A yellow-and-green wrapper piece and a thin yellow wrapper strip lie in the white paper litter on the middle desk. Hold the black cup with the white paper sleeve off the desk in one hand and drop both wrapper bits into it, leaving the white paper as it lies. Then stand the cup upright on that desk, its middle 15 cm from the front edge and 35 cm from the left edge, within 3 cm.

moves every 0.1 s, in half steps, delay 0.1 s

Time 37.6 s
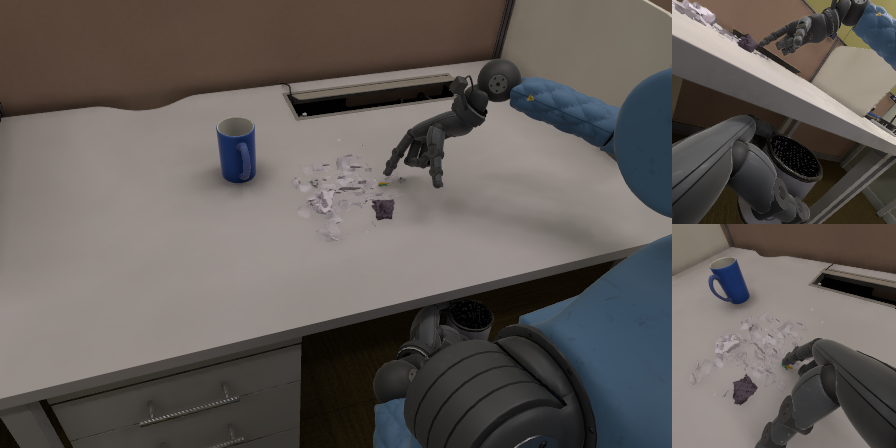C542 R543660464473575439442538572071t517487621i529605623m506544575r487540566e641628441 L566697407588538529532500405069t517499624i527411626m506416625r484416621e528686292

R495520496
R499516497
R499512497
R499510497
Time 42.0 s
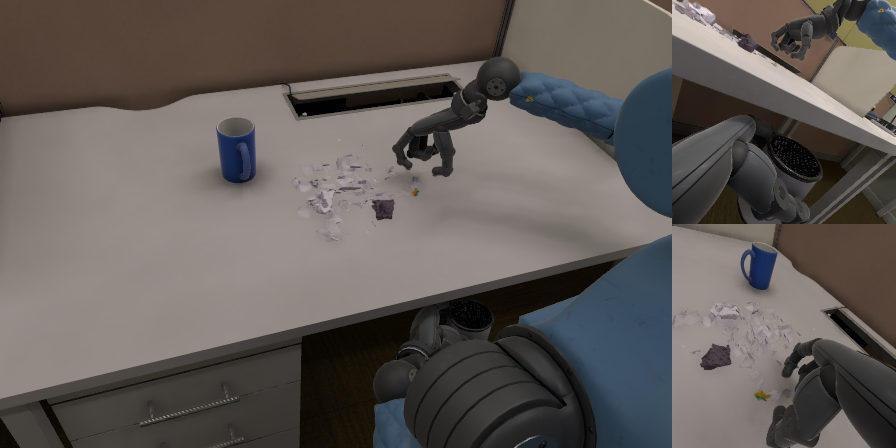C542 R549664472497596472421515559027t517517610i527577611m506544575r487540566e641624442 L566697407588538529532500405069t517499624i527411626m506416625r484416621e528686292

R506490483485512504500t500480509i501516508
R507490484483512503500t500482502i501515501
R508492482483514503500t500488499i501511499
R507492481482514505500t500493499
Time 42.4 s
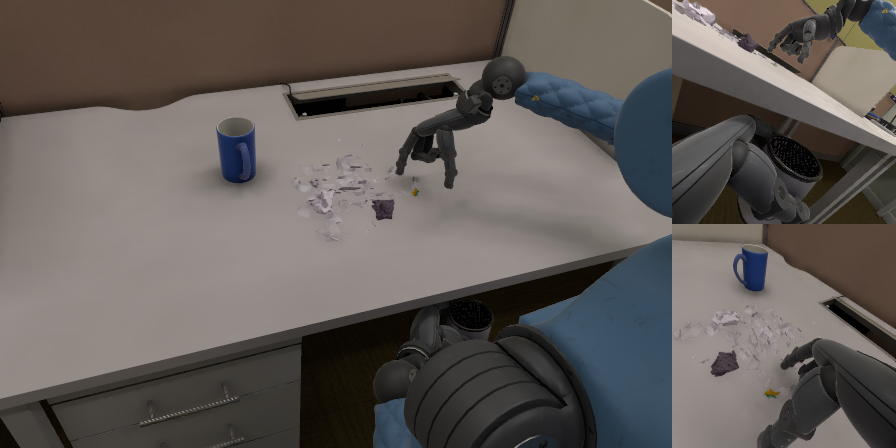C542 R550662468492592461426521564062t517494623i528600625m506544575r487540566e644625442 L566697407588538529532500405069t517499624i527411626m506416625r484416621e528686292

R507494481482514505500
R507496479483514503500
R508498482483514503500
R507500481483514503500
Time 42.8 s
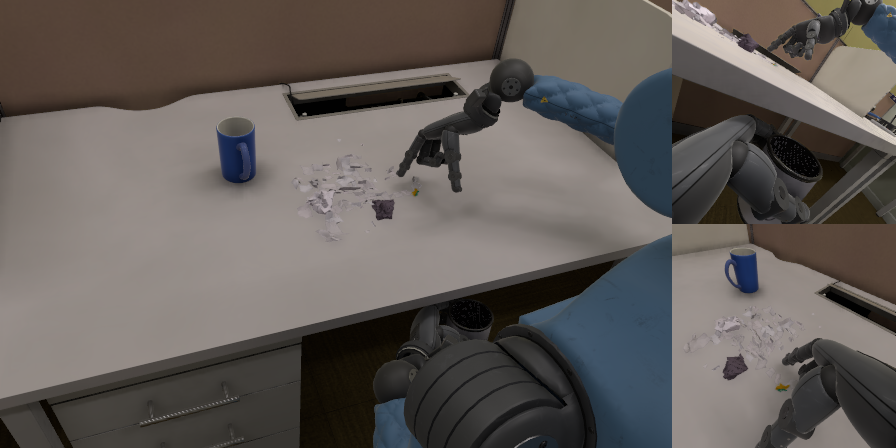C542 R551661464484585451433528569072t517487622i529606624m506544575r487540566e647627442 L566697407588538529532500405069t517499624i527411626m506416625r484416621e528686292

R507502481483512503500
R505500485485510504500
R506502487488510503500
R505506489491508500500
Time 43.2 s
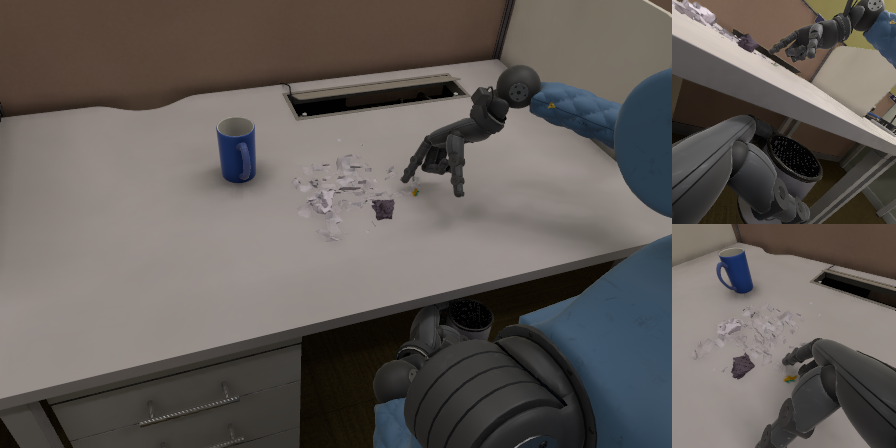C542 R552662460477578442439535571071t517487622i529606624m506544575r487540566e650629441 L566697407588538529532500405069t517499624i527411626m506416625r484416621e528686292

R502508492496504500500
R500508496
R501510498
R503510499
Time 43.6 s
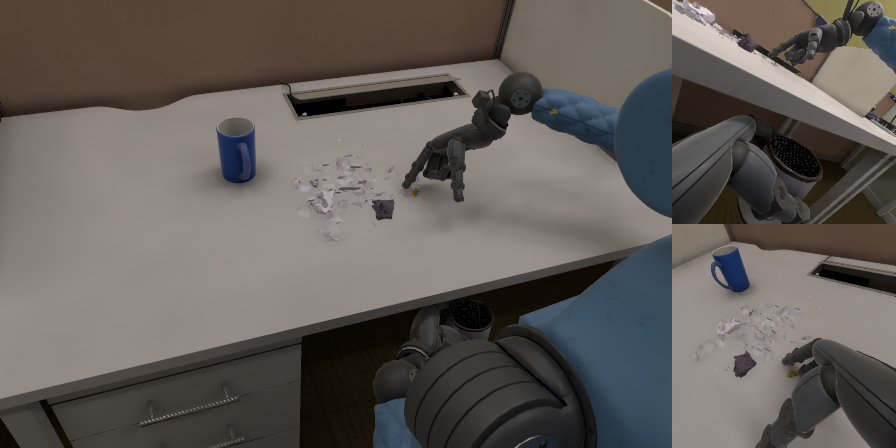C542 R552664459474575440441537572071t517487622i529606624m506544575r487540566e652631441 L566697407588538529532500405069t517499624i527411626m506416625r484416621e528686292

R501508498
R501508498
hold
R501502498
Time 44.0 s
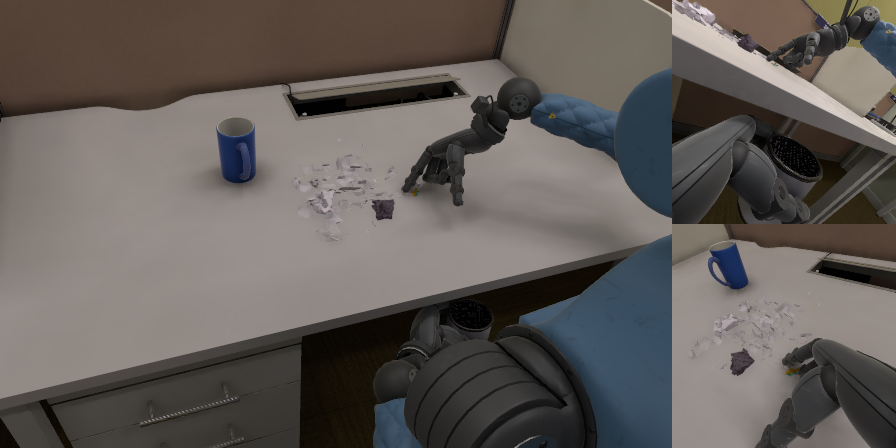C542 R552666459474575440441537572071t517487622i529605624m506544575r487540566e652632440 L566697407588538529532500405069t517499624i527411626m506416625r484416621e528686292

R497502503
R491502509
R485502513
R482500511
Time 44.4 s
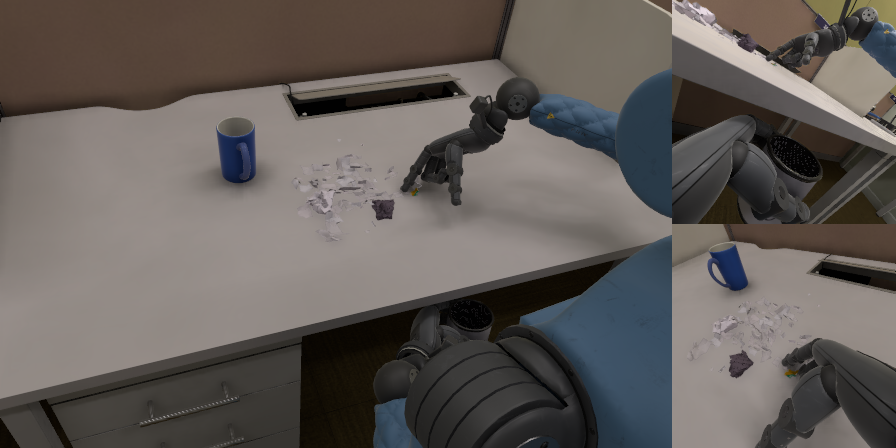C542 R551666460474575440441537572071t517487622i529604624m506544575r487540566e650632440 L567697407588538529532500405069t517499624i527411626m506416625r484416621e528686292

R484500506i500502499
Ri500503499
hold
hold
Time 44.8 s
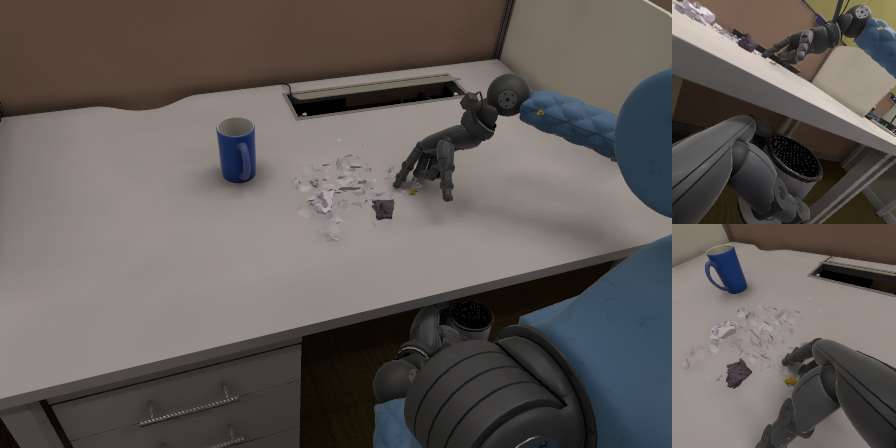C542 R548666462474575440441537572071t517487622i529604624m506544575r487540566e647631441 L566697407588538529532500405069t517499624i527411626m506416625r484416621e528686292

hold
R501488498
R501474498
R501456498
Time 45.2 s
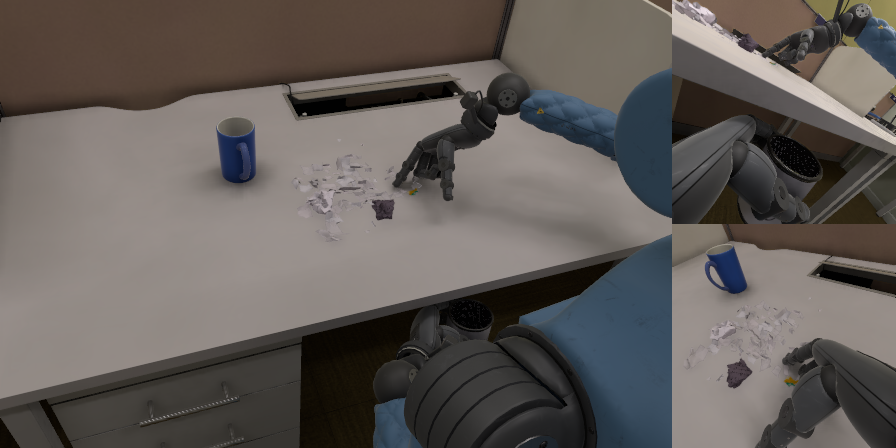C542 R548665462474575440441537572072t517487622i529606623m506544575r487540566e647631441 L566697407588538529532500405069t517499624i527411626m506416625r484416621e528686292

R501448498i500499500
R501454498
R501464498
R501480498
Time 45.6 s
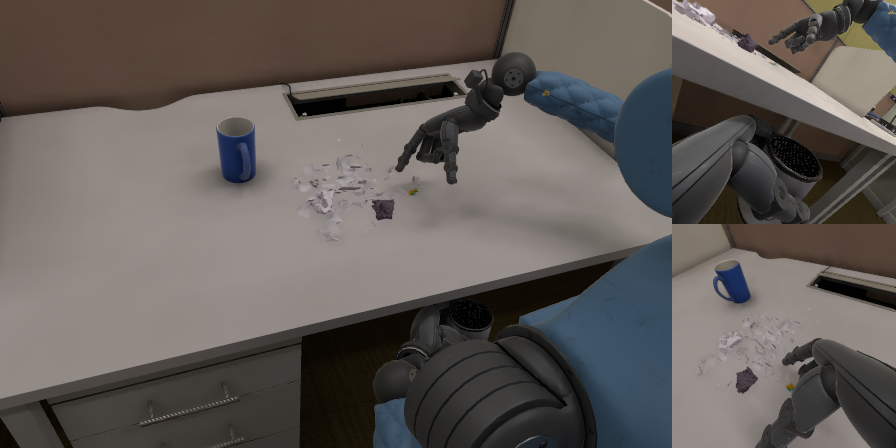C542 R548656462474575440442537572071t517487622i529605623m506544575r487540566e646627442 L566697407588538529532500405069t517499624i527411626m506416625r484416621e528686292

hold
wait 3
Rm500500505
Rm500503523
Ri500501500m500526542
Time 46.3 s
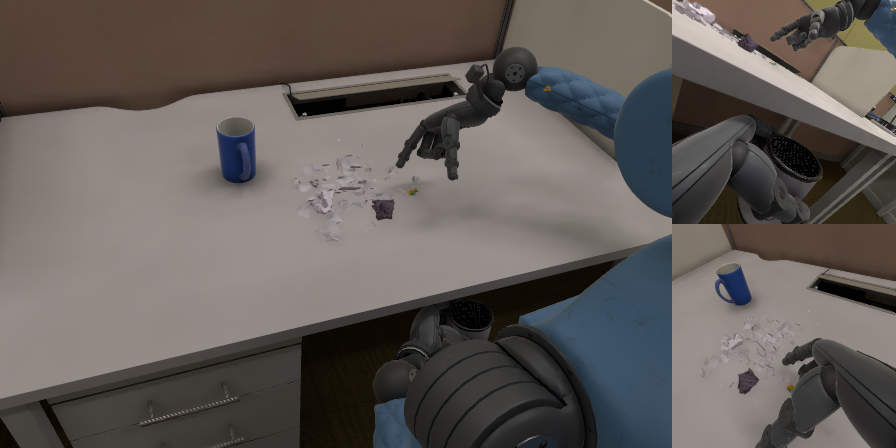C542 R548654462474575440441537572071t517487622i529605623m506544576r487540566e646626442 L566697407588538529532500405069t517499624i527411626m506416625r484416621e528686292

Rm500551542
Rm500558524
Rm500535506
Rm500518499
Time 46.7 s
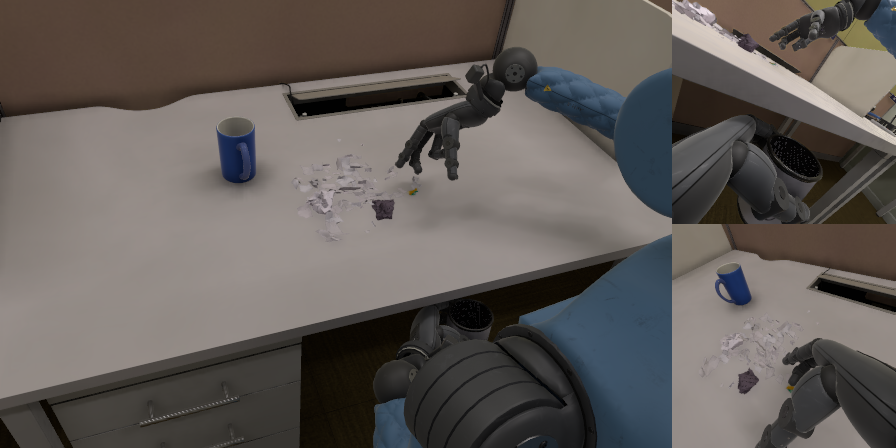C542 R548654462474575440441538572095t517487622i529607623m506590625r487540566e646626442 L566697407588538529532500405069t517499624i527411626m506416625r484416621e528686292

Rm500506500
Rt500503501i500497501m500495500
R501498498503500499500t500509501i500495501m500495500
R500498500505500498500t500510501m500495500
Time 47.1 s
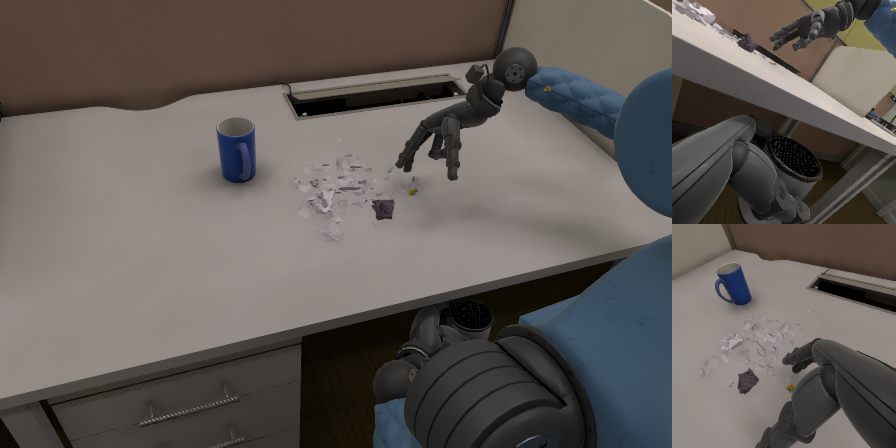C542 R548654462474575440441538572096t517488622i529606624m506605625r487540566e646626442 L566697407588538529532500405069t517499624i527411626m506416625r484416621e528686292

R497498501511500496500i499493500m500495500
R497500501513500495500t500506500i499494500m500495500
R499502502517502492500t500507500i499494500m500495500
R498504504519502491500t500507500i499494500m500495500
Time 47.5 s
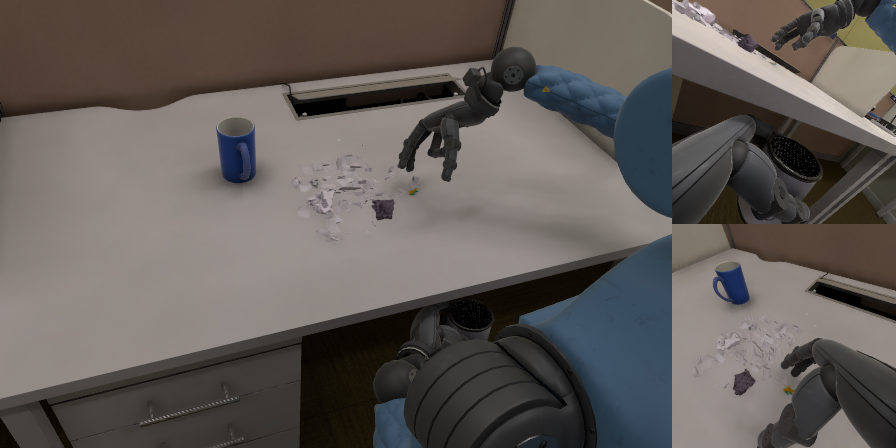C542 R548655463476580445442534574082t517498623i528597625m506597624r487540566e645625442 L566697407588538529532500405069t517499624i527411626m506416625r484416621e528686292

R498504504522500490500t500507500i499494500m500495500
R497504503522500490500t500507500i499494500m500495500
R497504503522500490500t500507500i499494500m500495500
R497504503524500491500t500506500i499494500m500495500
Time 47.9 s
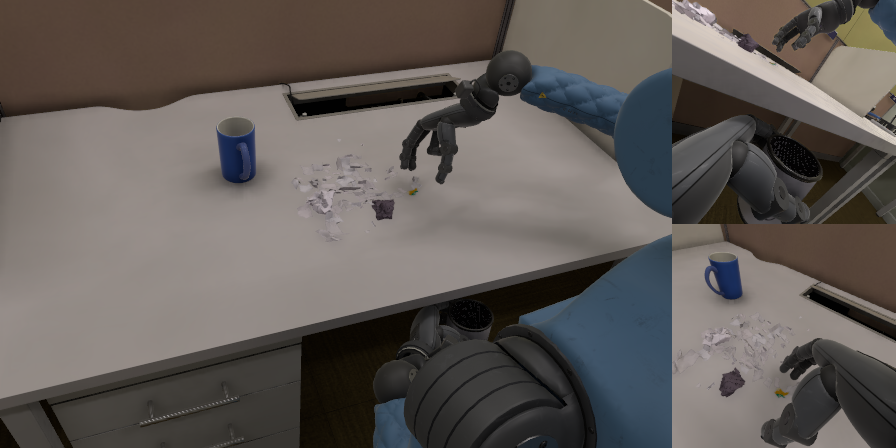C542 R548657465482589459445526580067t517507623i527589624m506591624r487540566e644622443 L566697407588538529532500405069t517499624i527411626m506416625r484416621e528686292

R498504504524500491500t500504500i499494500m500495500
R498504504522502490500t500504500i499494500m500495500
R497506503522502490500t500503500i499495500m500495500
R497506503522500490500t500504500i500495500m500495500
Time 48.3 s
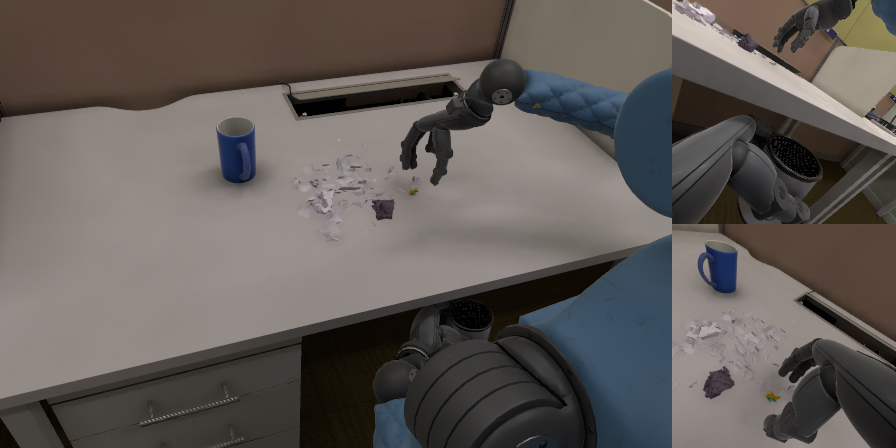C542 R547659467489596475447515583054t517513623i527582625m506585624r487540566e643620443 L566697407588538529532500405069t517499624i527411626m506416625r484416621e528686292

R498504504522500490500i500495500m500495500e483502499
R498504504519502491500t500503500i500495500m500495500
R499504502517502492500t500503500i500495500m500495500
R499502502514500493500t500503500i500495500m500495500
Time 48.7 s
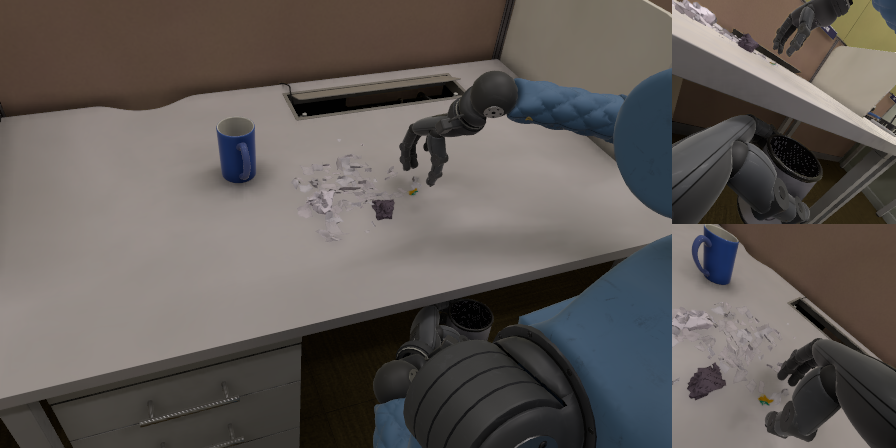C542 R547661468496600491449506586044t517517623i526576625m506579625r487540566e640620443 L566697407588538529532500405069t517499624i527411626m506416625r484416621e528686292

R499502502511500496500t500503500i500495500m500495500
R500500500508500497500t500503500i500495500m500495500
Rt499503500i500495500m500495500
Rt499503500i500495500m500495500
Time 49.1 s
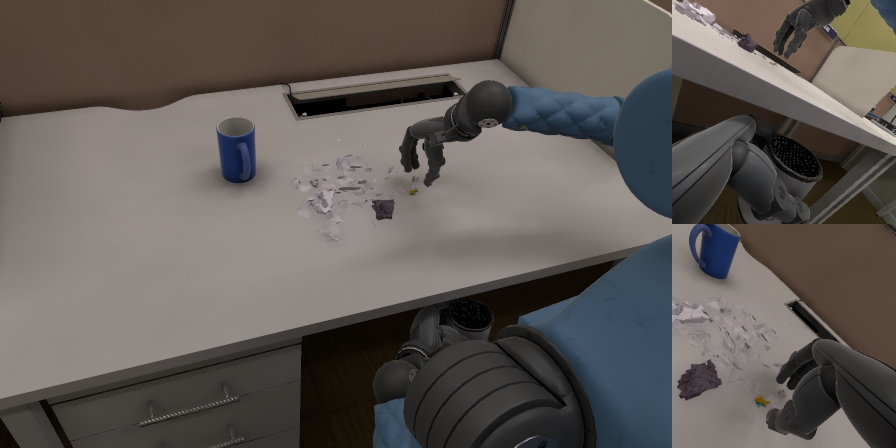C542 R547662469500600500449500586034t517520623i526570625m506572624r487540566e639619443 L566697407588538529532500405069t517499624i527411626m506416625r484416621e528686292

Rt500504500i500495500m500495500
Rt500504500i500495500m500495500
Rt500504500i500495500m500495500
Rt500504500i500495500m500495500
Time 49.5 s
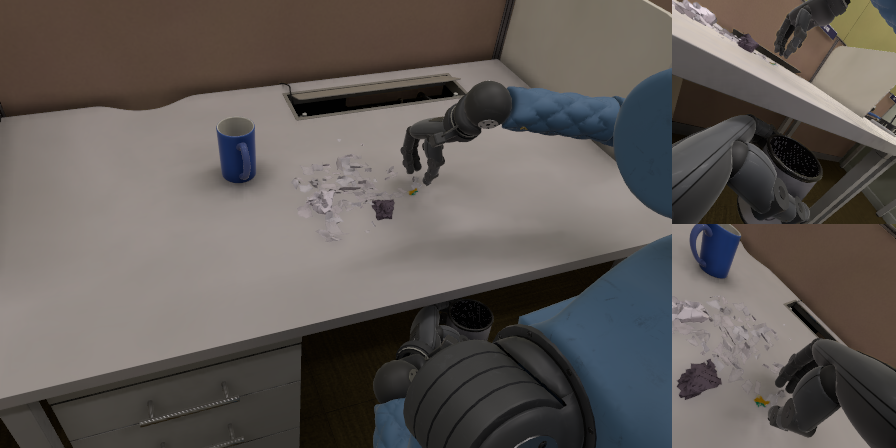C542 R547661469500600500449500586024t517524623i525563625m506566625r487540566e638619443 L566697407588538529532500405069t517499624i527411626m506416625r484416621e528686292

Rt500504500i500495500m500495500
Rt500504500m500495500
Rt500504500m500495500
Rt500504500
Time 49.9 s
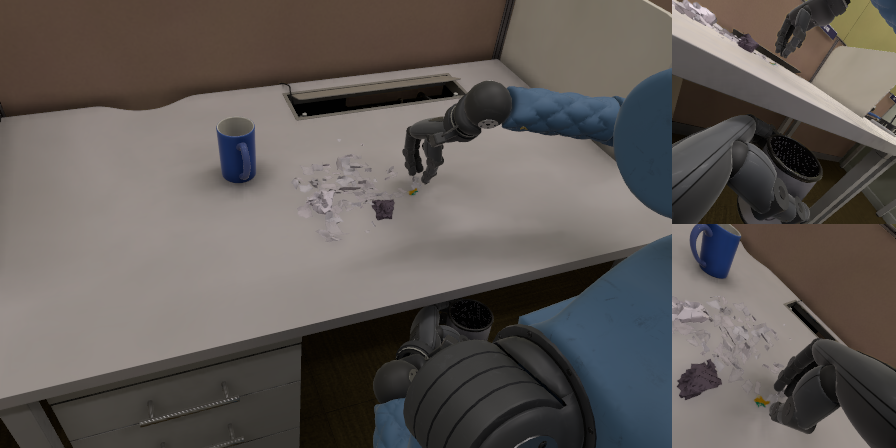C542 R547661469500600500449500586014t517529623i524558625m506560625r487540566e638619443 L566697407588538529532500405069t517499624i527411626m506416625r484416621e528686292

Rt500504500
Rt500504500
R501498498t500504500i500497500m500497500
R499500497500496500500t500504500i500495500m500495500
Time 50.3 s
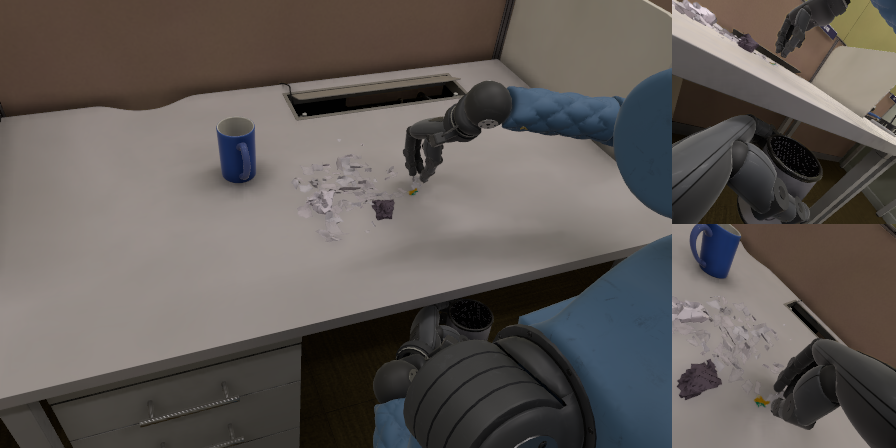C542 R547661469500600500449500586007t517534623i524557625m506557625r487540566e638619443 L566697407588538529532500405069t517499624i527411626m506416625r484416621e528686292

R497502497503490499500t500504500i500495500m500495500
R497504497504486500500t500504500
R495506496504484500500t500504500
R495506496505484498500
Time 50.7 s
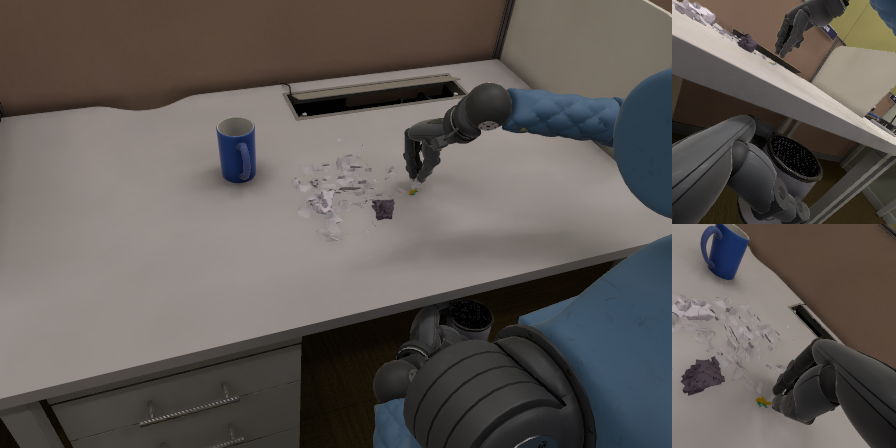C542 R546662469500600502443499582000t517538624i524552625m506552625r487540566e639620443 L566697407588538529532500405069t517499624i527411626m506416625r484416621e528686292

R495506496505484498500t500504499i500497499m500498499
R495506496503484499500t501509497i499494498m500495498r500500497
R496506494503484499500t502515494i499491496m500493496
R497506497504484500500t501507497i500495498m500497498r500500497
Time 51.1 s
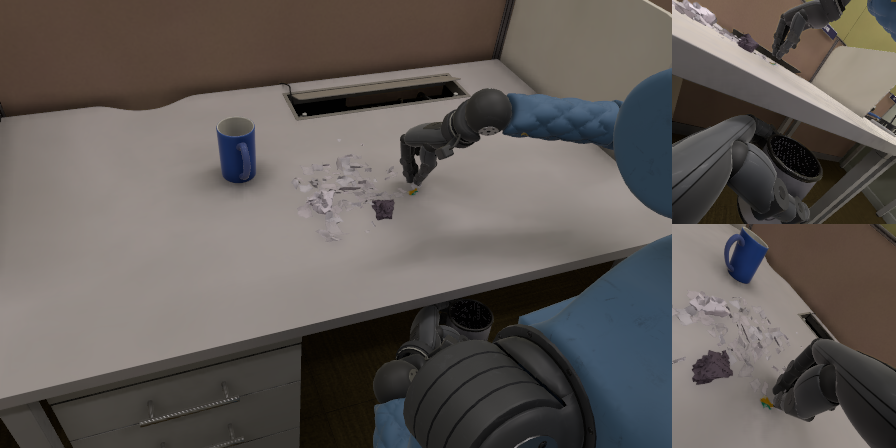C542 R545664469501600505433497575000t517541623i524552625m506550624r487540566e640620443 L566697407588538529532500405069t517499624i527411626m506416625r484416621e528686292

R497506497504484500500t501502499i500498499m500501500r500500497
R497510497504488500500m500501500r500500497
R497516497503492499500r500501498
R500518496500494500500m500499500r500501499
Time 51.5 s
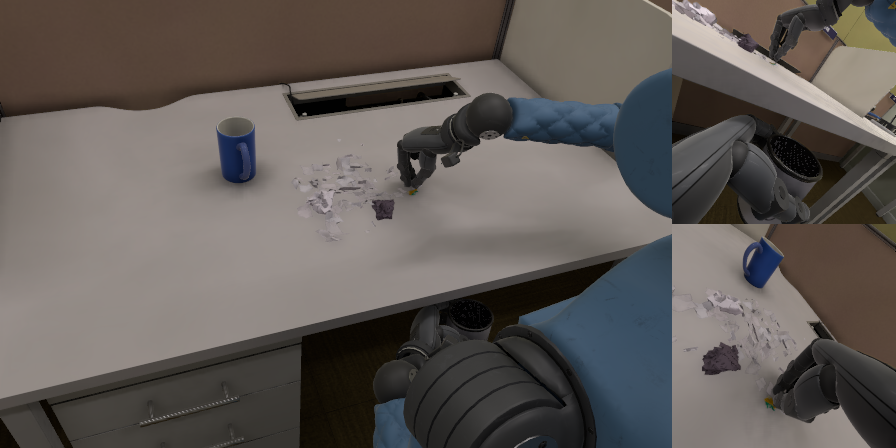C542 R544667468500600508425495566000t517541623i524552625m506550624r487540562e641621443 L566697407588538529532500405069t517499624i527411626m506416625r484416621e528686292

R499516497
R501508498t501505499i500495499m500497499r500500501
Rt501508498i499494499m500496499
Rt501503499i500499500m500501500r500500502
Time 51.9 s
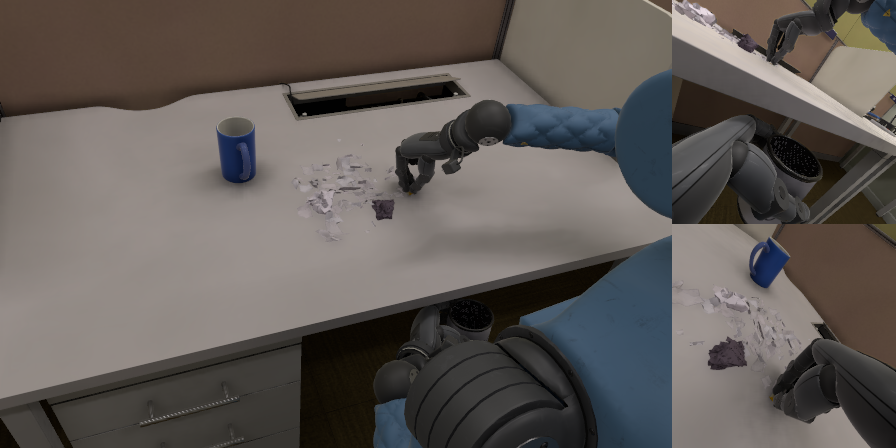C542 R543669468500600508424495564000t517541623i524552625m506550624r487541561e641623442 L567697407588538529532500405069t517499624i527411626m506416625r484416621e528686292

Rt501494500i501507500m500510501r500499504
Rt501488501i501513501m500513500r500499505
Rt501486501i501515501m500514501
Rt500485501i501516500m500509500
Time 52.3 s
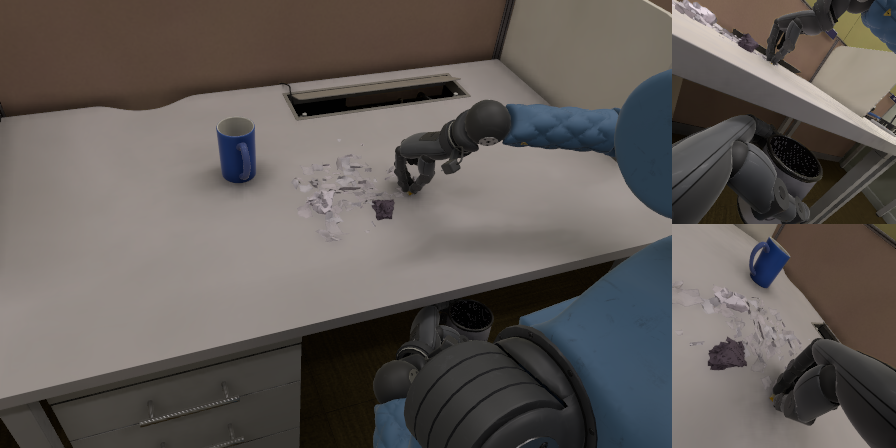C542 R543669468500600508424494564001t517539622i524555624m506557624r487540565e641623442 L566697407588538529532500405069t517499624i527411626m506416625r484416621e528686292

Rt500487501i501512499
Rt500488501i501508498
R503506497t500488502i500499500
R503498497t500489502i500496501
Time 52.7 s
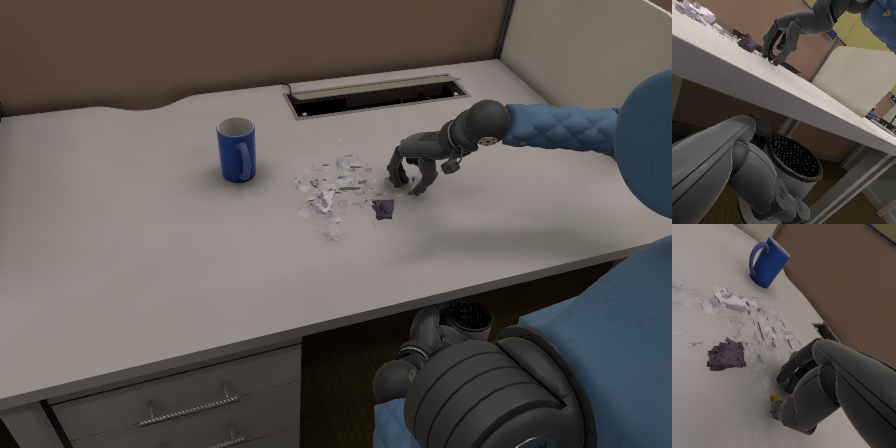C542 R543669468500600508424494564022t517530622i526571624m506566624r487540567e641623442 L566697407588538529532500405069t517499624i527411626m506416625r484416621e528686292

R505488498t500490502
R513474501i500497500
R518462504t500502500
R519464502t500506500
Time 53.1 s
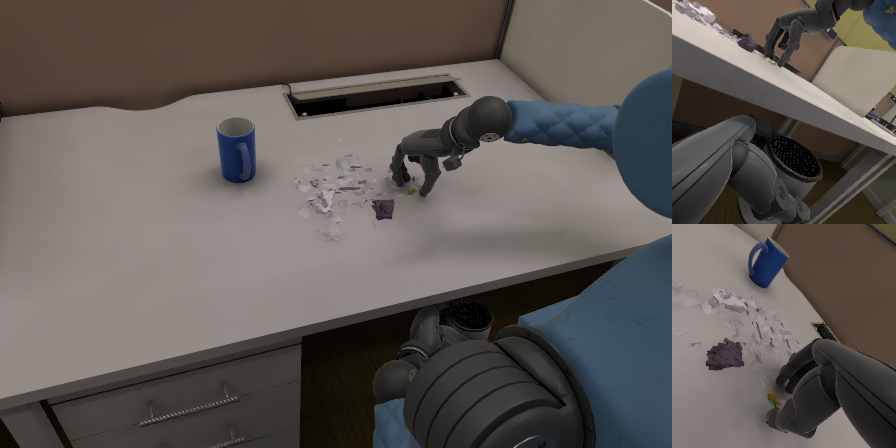C542 R544667469500600508424495565030t517520624i525567625m506566624r487540567e642621443 L566697407588538529532500405069t517499624i527411626m506416625r484416621e528686292

R514474502t500507499
R508484502
Rt500503500
hold
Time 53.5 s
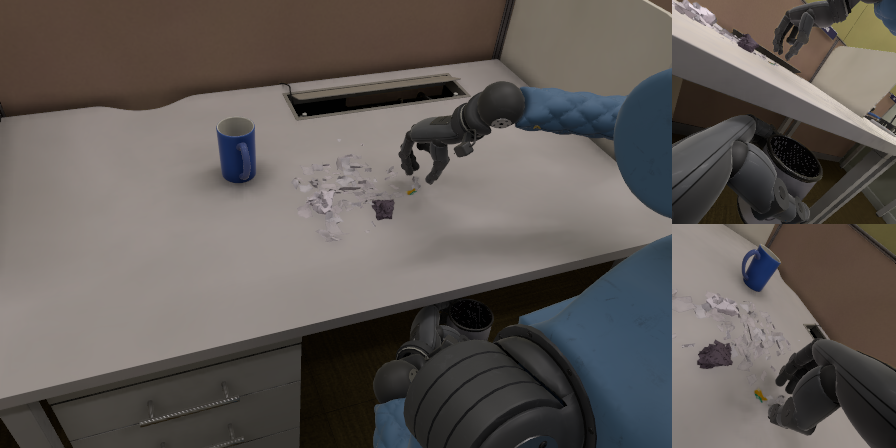C542 R547661469500600508424495564024t517526623i525566625m506566624r487540567e644618443 L566697407588538529532500405069t517499624i527411626m506416625r484416621e528686292

hold
R498500499500504500500t500502500i500497500m500498500
R498502499498508504500t500505500i500495500m500495500
R496506498496512505500t500505500
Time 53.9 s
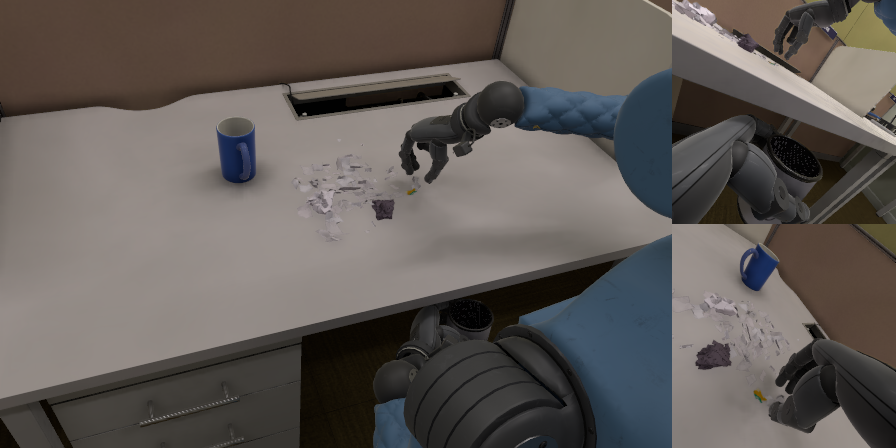C542 R547662470500600508425495566020t517528624i525565625m506565624r487540567e644618443 L566697407588538529532500405069t517499624i527411626m506416625r484416621e528686292

R496506498496514505500t500505500i500495500m500495500
R496504500496514505500t500505500i500495500m500495500
R496504498496514505500t500505500i500495500m500495500
R496506498496514505500t500505500i499495500m500495500
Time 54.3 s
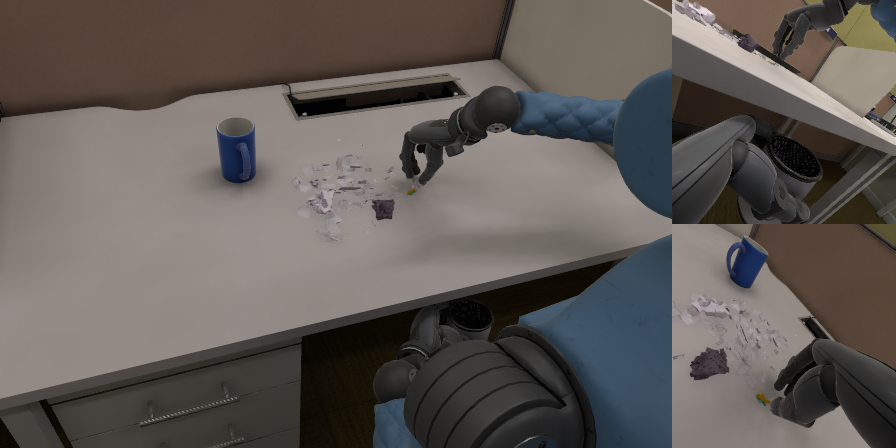C542 R546663470497600504433495574007t517535624i525559625m506558625r487540567e643620443 L566697407588538529532500405069t517499624i527411626m506416625r484416621e528686292

R496506500496514505500t500505500i499495500m500495500
R496506500496514505500t499505500i500495500m500495500
R496506498496514505500t500503499i500498499m500499499 Lt499489500i501501500m500510497
R498512499498510505500t501508497i500495498m500496498r500500498
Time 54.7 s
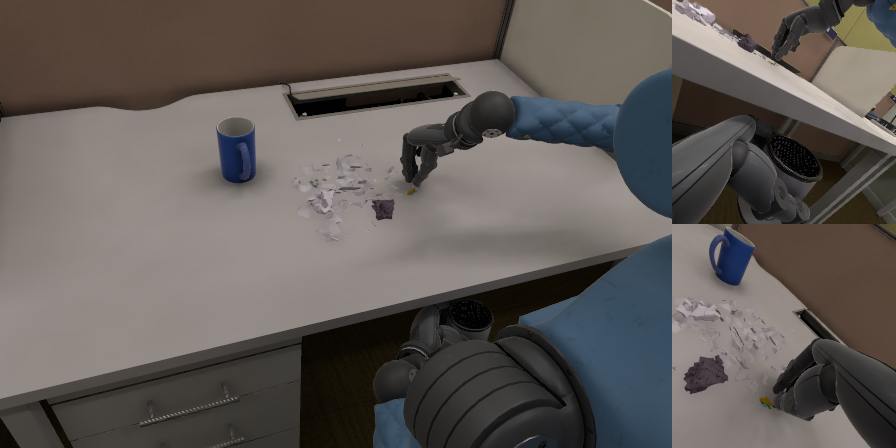C542 R545665470494600501441495581000t517540624i524553625m506553625r487540567e641622443 L566697407588538529532500405069t517499624i527411626m506416625r484416621e528686292

R499518497498506504500t502514495i499492497m500494497r500500497
R501520498t501513496r500500497
R501514498t500504499i500497499m500499500r500500497
R501506498t501505499i500496499m500499500r500500497
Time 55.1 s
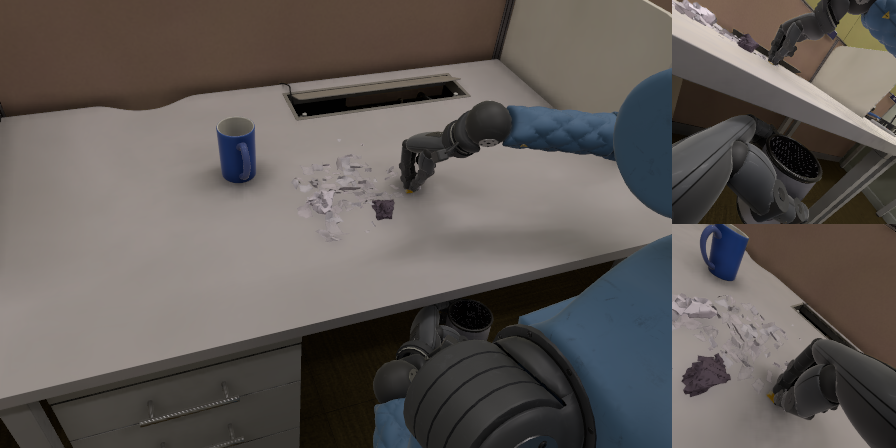C542 R544669470491600500445495583000t517543623i524553625m506550623r487540564e641625442 L566697407588538529532500405069t516499623i527412626m506416624r484416621e528686292

Rt501507497i500495498m500498499
Rt501502499i500498499m500502500r500501500
Rt500492500i501509501m500509501r500500503
Rt500485501i501512500m500514501r500500505
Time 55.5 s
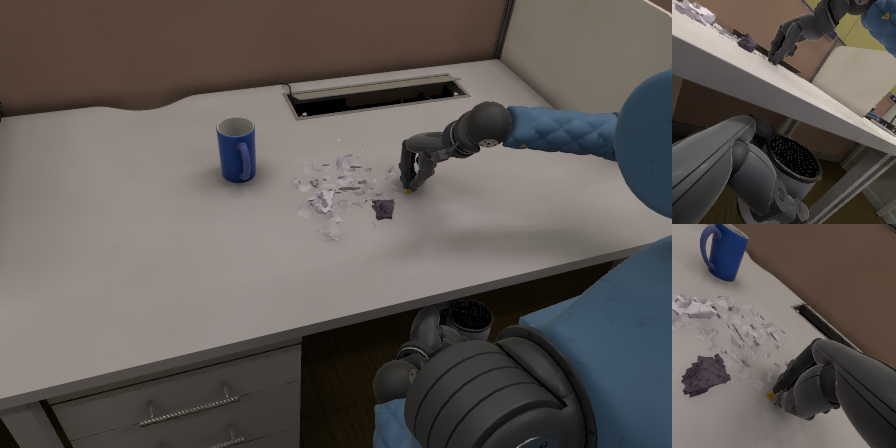C542 R544669470491600500445495583000t517543623i524554625m506552624r487541562e641625442 L566697407588538529532500405069t516499623i527412626m506416624r484416621e528686292

R502506496t500484501i501513501m500514501
Rt500484501i501508499m500512501 Lt501489501i501501500r499501500
Rt500485502i500503500m500508501r500500501
Rt500486501i500500499m500506500
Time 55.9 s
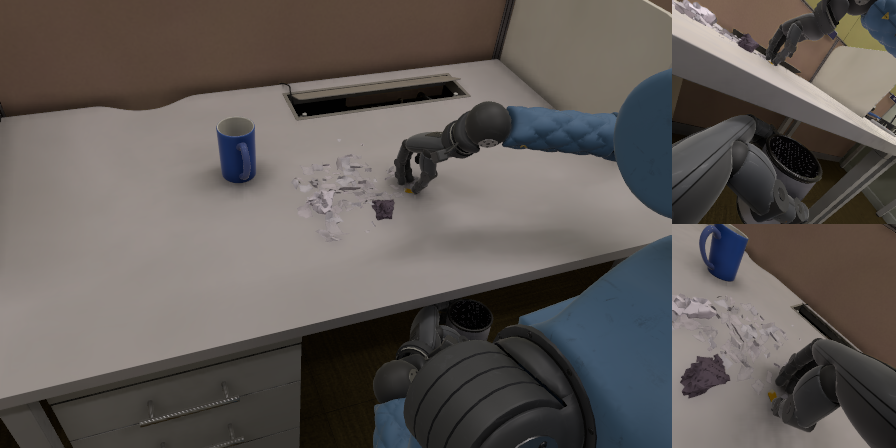C542 R544669470491600500445495583018t517532622i525567625m506567624r487540566e641625442 L566697407588538529532500405069t516499623i527412626m506416624r484416621e528686292

Rt499488501m500503500
Rm500498500
Rt498491502m500496500
Rt498493502m500496500
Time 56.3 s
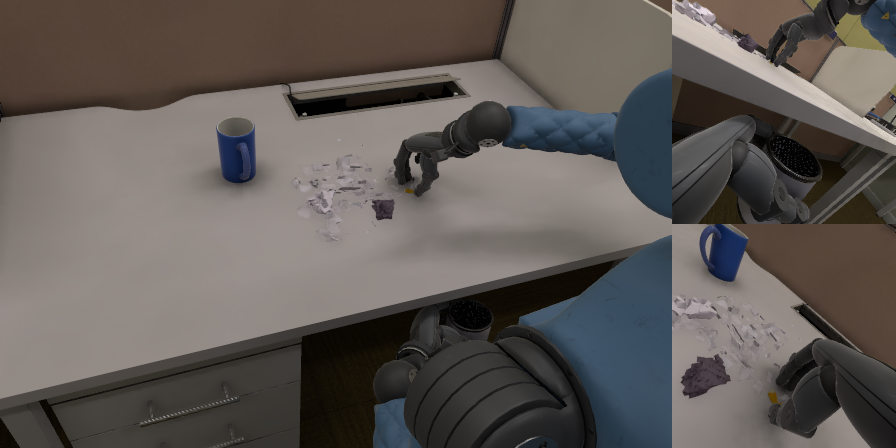C542 R544669470491600500445495583026t518526622i525566624m506569624r487540567e641625442 L566697407588538529532500405069t517499624i527412626m506416624r484416621e528686292

Rt499500501i500498500m500499500
Rt500508499i500495499m500497499r500500497
R503506497t501515496i499492498m500494497
R503496499t501515497m500494498r500500497
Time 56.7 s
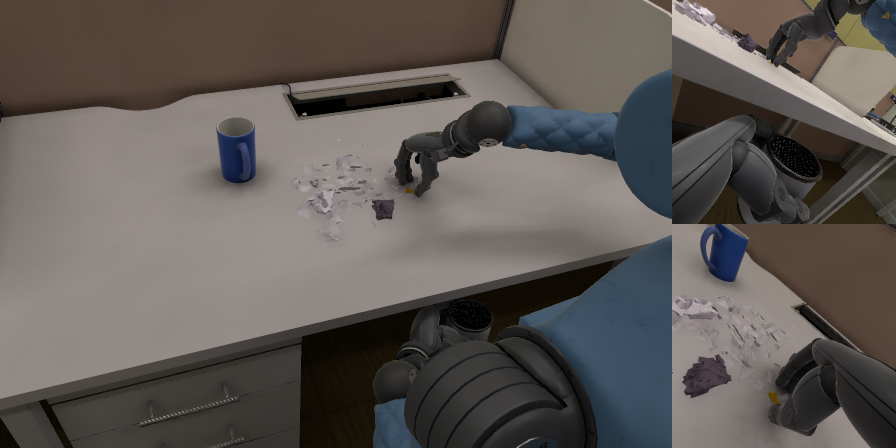C542 R544669470491600500445495583020t517528623i525563624m506565624r487540565e641625442 L566697407588538529532500405069t517499624i527412626m506416624r484416621e528686292

R504480500i500497499m500496499r500500497
R511462501t499490503i501507502m500504502r500500503
R518456504
R520464505
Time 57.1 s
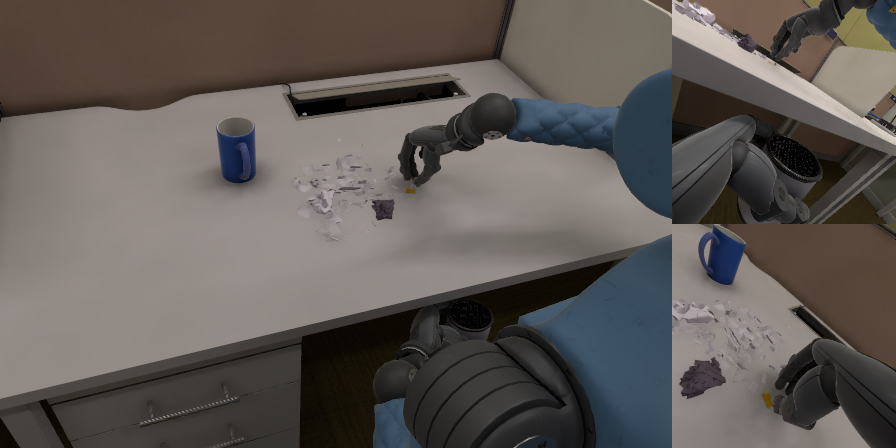C542 R546664470492600500445495583012t517534622i525562624m506563623r487540564e642623443 L566697407588538529532500405069t517499624i527412626m506416624r484416621e528686292

R518474504m500502501
hold
R503494499
R501498498
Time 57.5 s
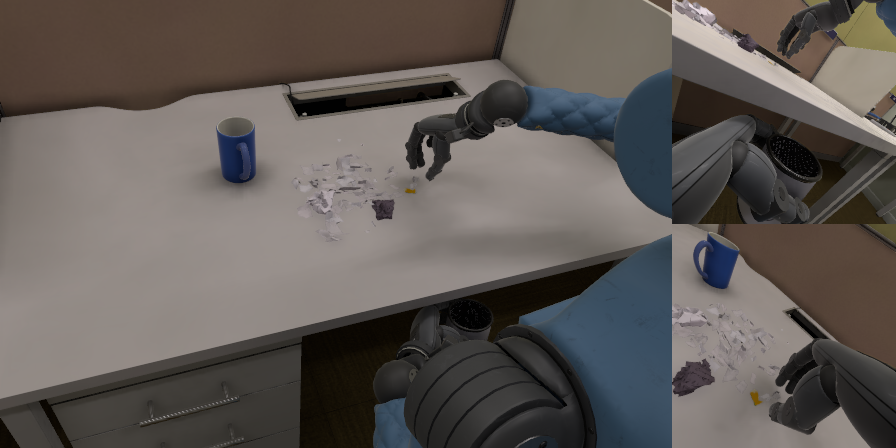C542 R549660471492600500445495583022t517527623i525566625m506566625r487540567e645620443 L566697407588538529532500405069t517499624i527412626m506416624r484416621e528686292

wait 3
Rt500498501i500503501m500499499
Rt500489502i501513503m500490492
Rt500479502i502523502m500482476
Rt500468499i503532499m500481463
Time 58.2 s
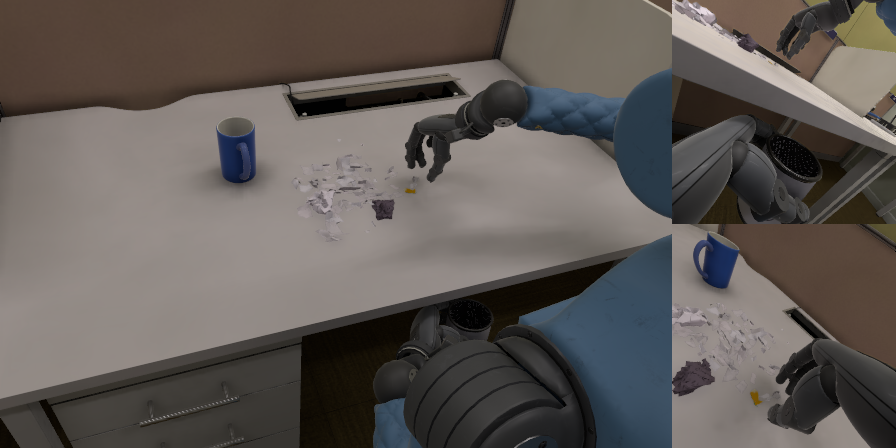C542 R549660471492600500445495583030t517521625i526575627m506559619r487540567e645620443 L566697407588538529532500405069t517499624i527412626m506416624r484416621e528686292

Rt500473497m500489465
Rt500480496i501515496m500496478
Rm500498491
Rm500500495
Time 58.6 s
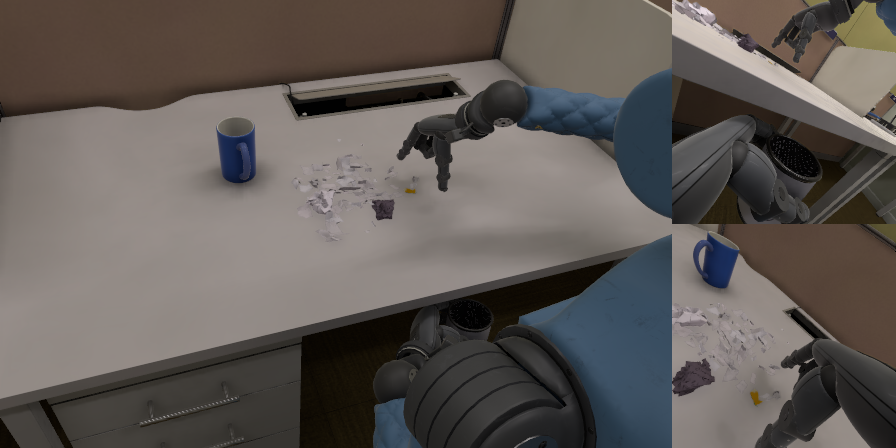C542 R549660471492600500445495583066t517490623i529601625m506544579r487540567e645620443 L566697407588538529532500405069t517499624i527412626m506416624r484416621e528686292

Rt500499500i500502500m500500496
R501498498498498499500t500505502i499496500
R499500497498496499500t500511502i499490500m500500499
R497502497496494500500t500512501i499488498
